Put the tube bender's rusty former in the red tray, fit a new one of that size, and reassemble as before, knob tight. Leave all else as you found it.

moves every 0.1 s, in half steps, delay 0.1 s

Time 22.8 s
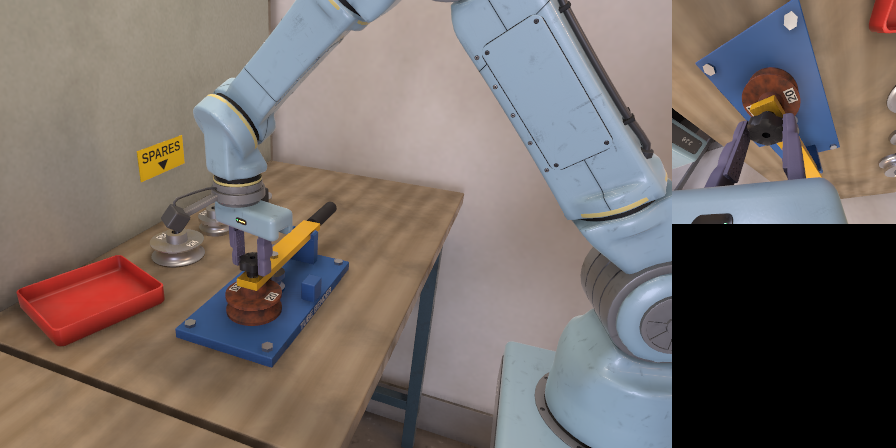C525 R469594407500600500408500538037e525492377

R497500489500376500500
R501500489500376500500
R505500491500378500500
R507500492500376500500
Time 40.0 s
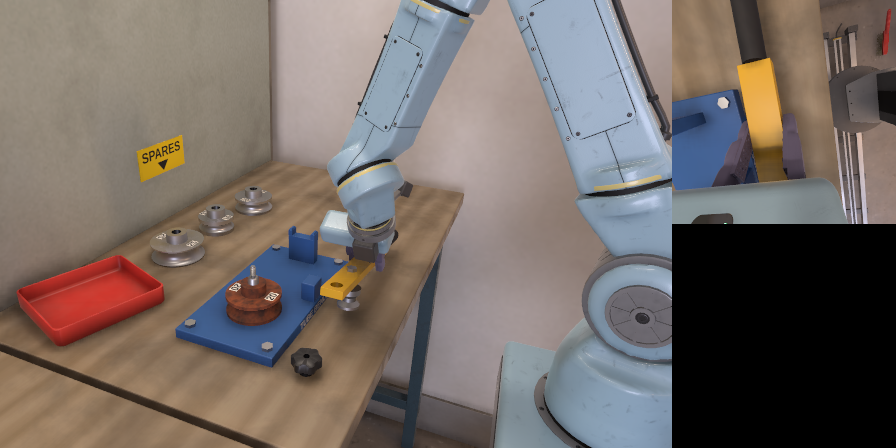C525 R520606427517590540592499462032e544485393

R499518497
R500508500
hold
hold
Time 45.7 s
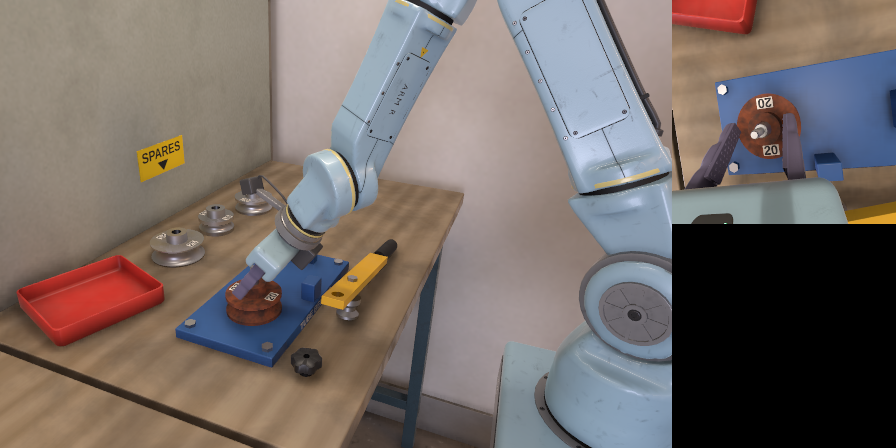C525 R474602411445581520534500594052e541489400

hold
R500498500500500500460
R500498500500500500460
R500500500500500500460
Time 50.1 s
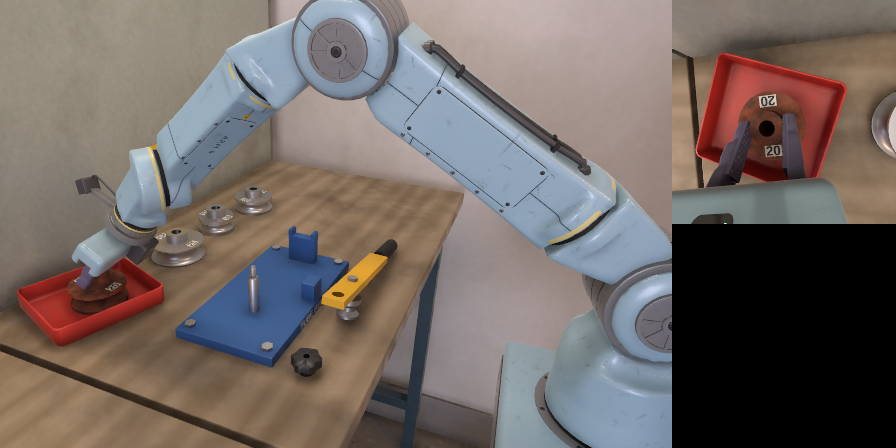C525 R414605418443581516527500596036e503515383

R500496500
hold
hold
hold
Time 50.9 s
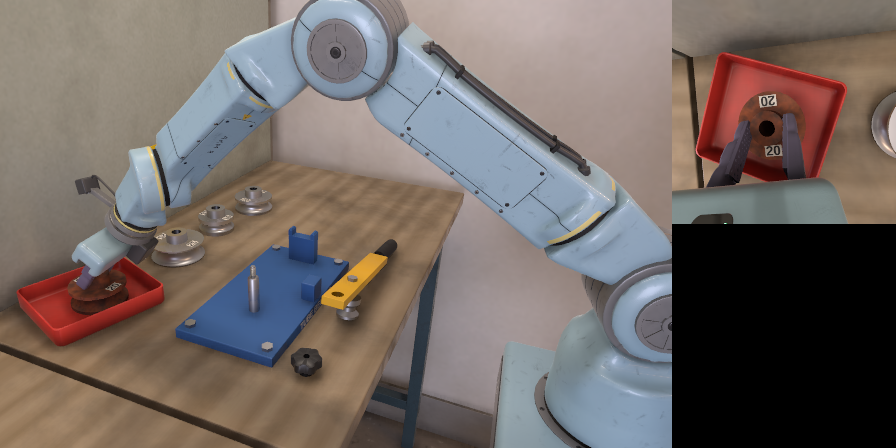C525 R414605418444581516527500596036e503515383

R503496499
R500500500500500500518
hold
R500500500
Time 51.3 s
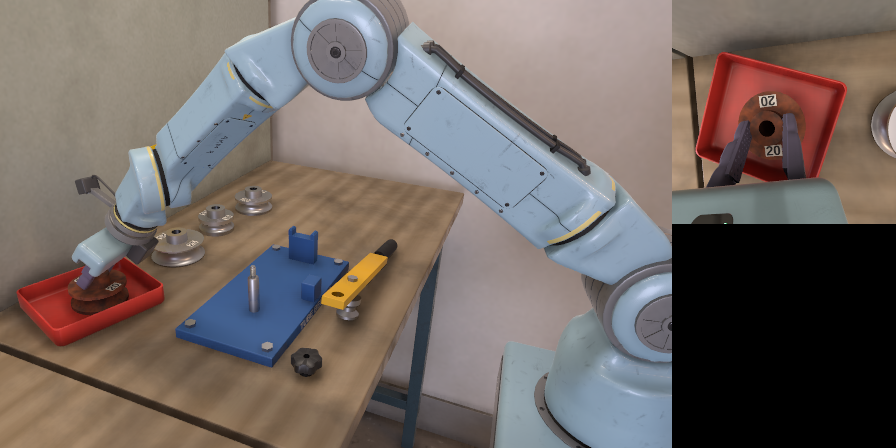C525 R414605418444581516527500596038e503515382

hold
hold
hold
hold
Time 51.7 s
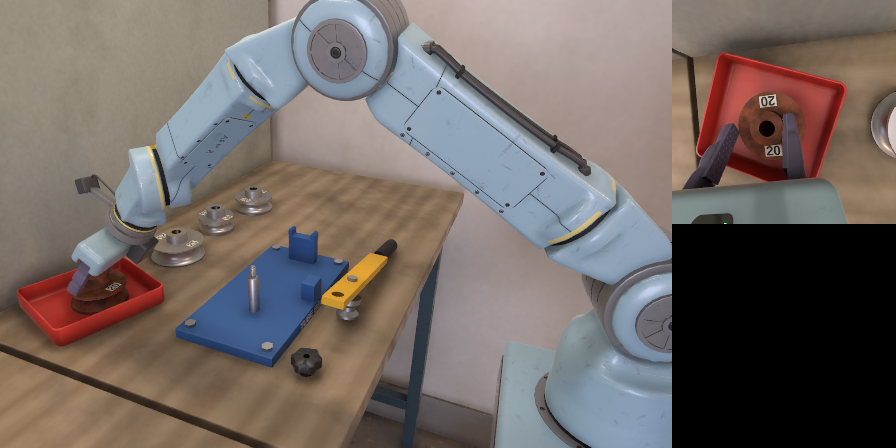C525 R414605418444581516527500596054e503515383

hold
R503488506
R504470514
R505438512
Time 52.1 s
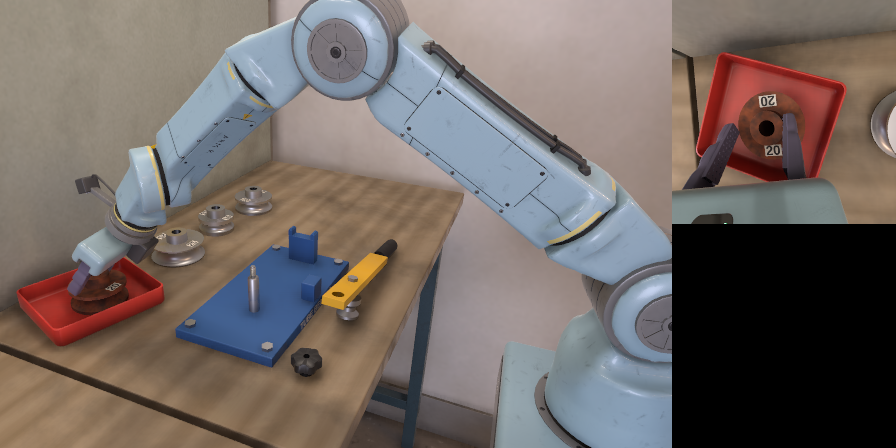C525 R415603419444581516527500596054e504514383

R506416510500502500500
R519416536500508500500
R533436567500512500500
R547464596501516498500
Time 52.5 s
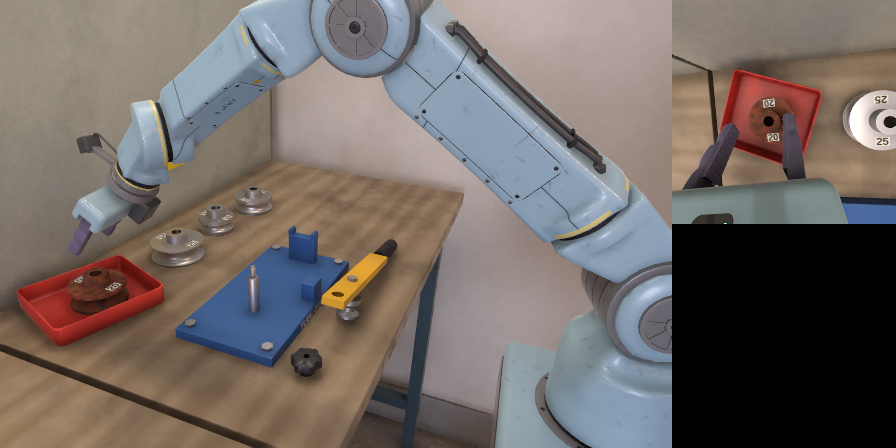C525 R418587425444581518531500595054e510507381

R555488607501518498500
R555502609500520500500
R557502610502520501500
R558502609502520501500e518502554
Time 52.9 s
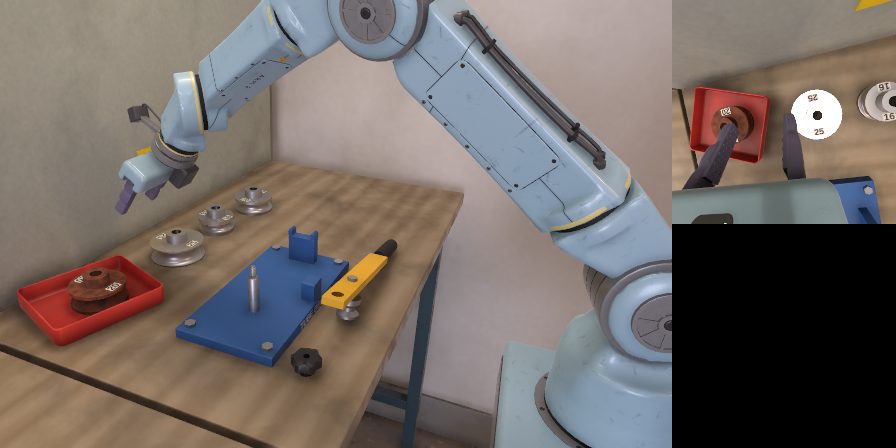C525 R429584448447581526544500590054e513506390

R556504608502520501500
R557502610502520501500
R557500610501520503500
R556502608502518504500
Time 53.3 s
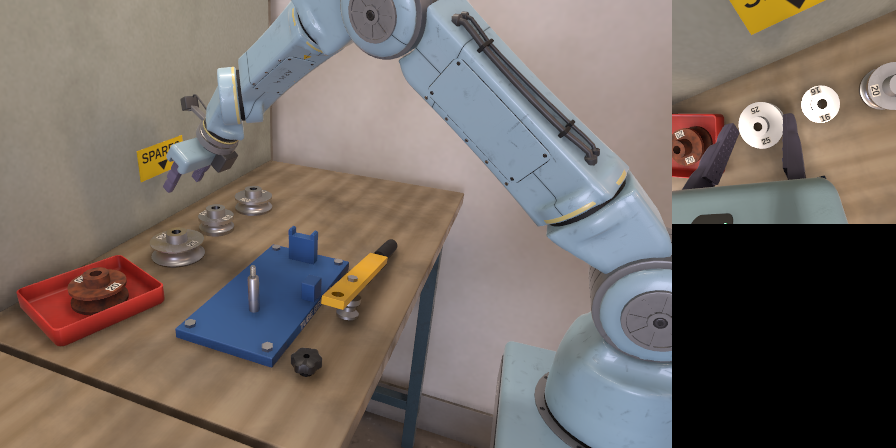C525 R440585469451580534555499583054e516507399

R556502608503518502500
R556500608502520504500
R555502607502520504500
R553506601502518504500
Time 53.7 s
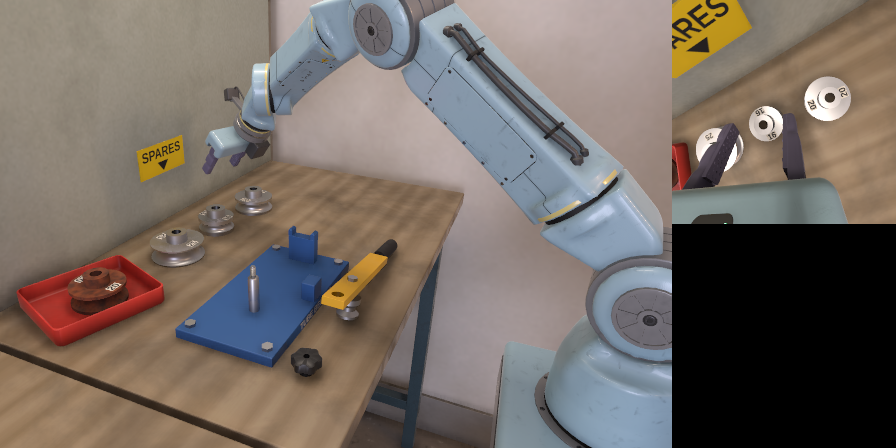C525 R454585496455578543568499573054e519513414

R545514587502514504500
R530526556502510504500
R513536526
R502526505
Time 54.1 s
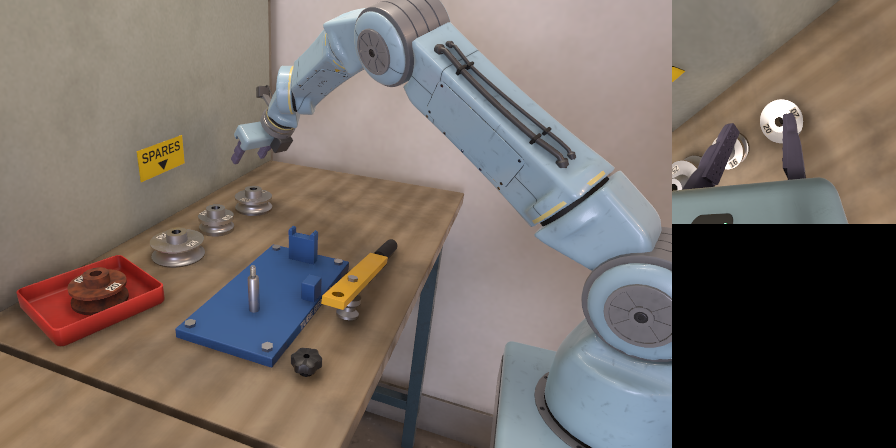C525 R462589512457577548575500566054e521519422

hold
hold
hold
hold
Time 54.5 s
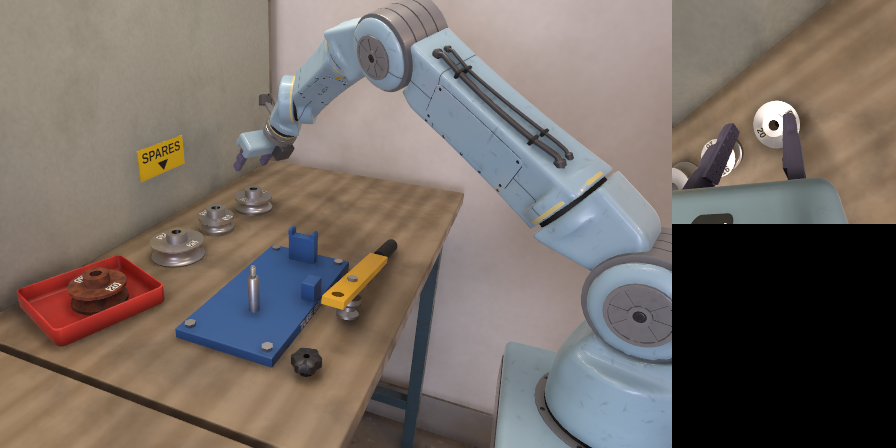C525 R462591512457577548575500566054e521520422

hold
hold
hold
hold
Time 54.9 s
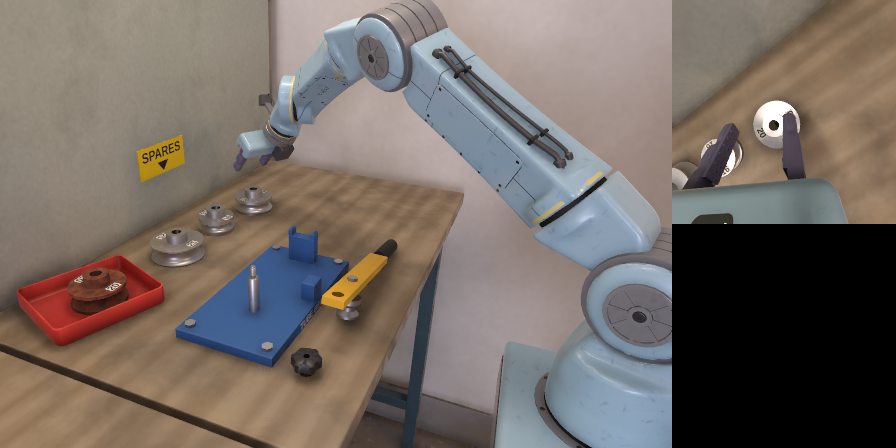C525 R462591512457577548575500566054e521520422

hold
hold
hold
R502522501
R503544502e506514517
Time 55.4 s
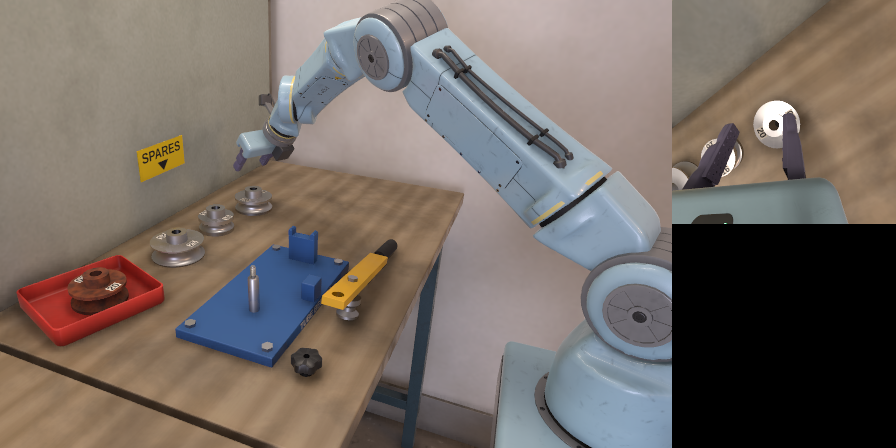C525 R463593512457577548575500566054e521520423

R503556502e506518522
R502550501e502518517
R496542495e496518511
R490536490e494516506
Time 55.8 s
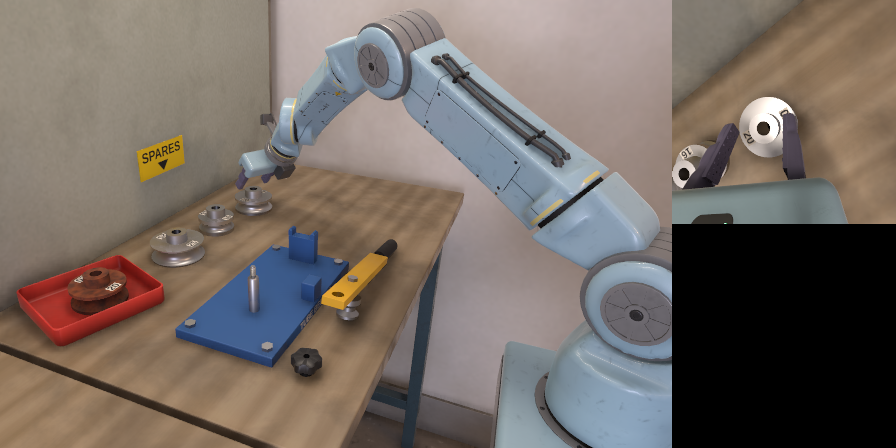C525 R463604512457577548575500566054e521524427

R491518492e496508500
Re498502499
R500500500
R500500500500500500460
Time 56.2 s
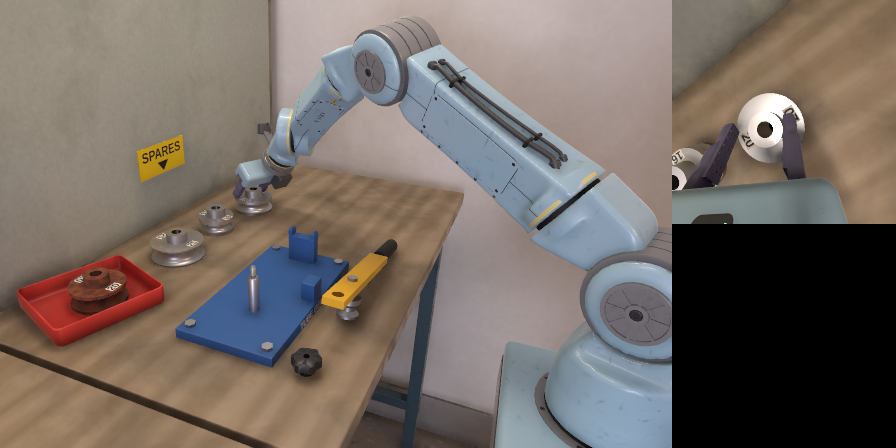C525 R462606511457577548575500566054e520525427

R500500500500500500460
R500500500500500500460
R500500500500500500460
R502500501500502500464
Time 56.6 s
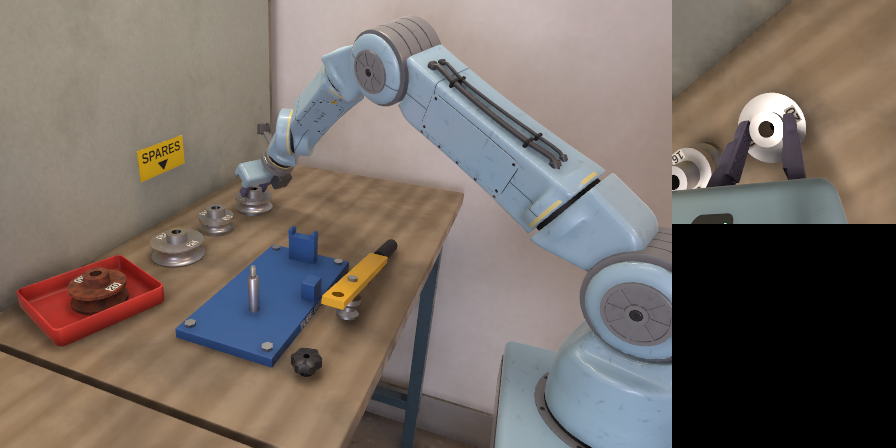C525 R461606511457577548575500566035e520525427

hold
R500500500500500500500
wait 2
R502468501
R501434498
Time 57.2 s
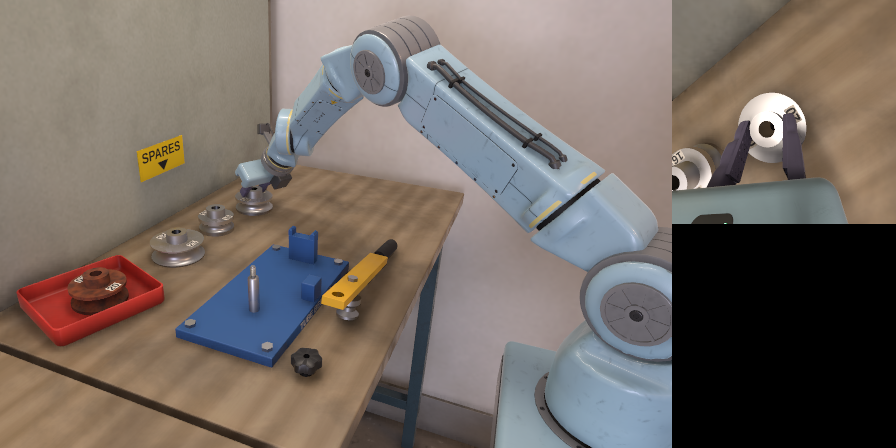C525 R462606511458577548575500566035e520525426

R500394491
R503374479502498501500
R507382451500494500500
R510404421499488502500
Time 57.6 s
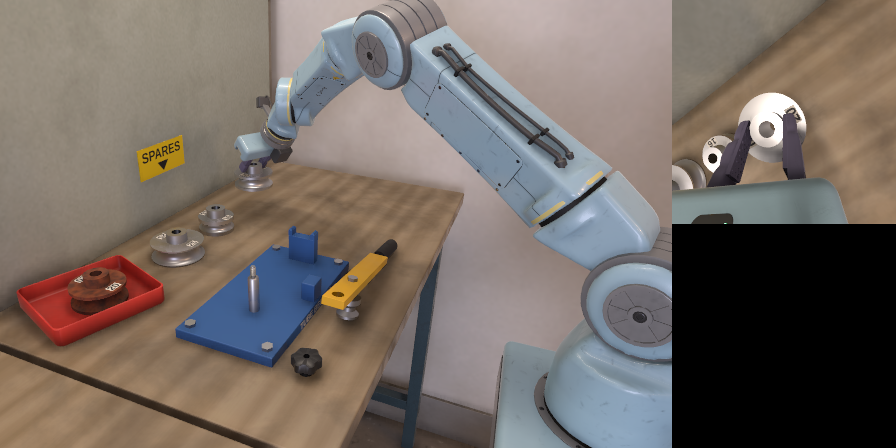C525 R462585508458577548574499567035e522512416

R512442398499486502500e546418443
R513468383498484499500e550424443
R513486376498482499500e550432448
R514492374499482502500
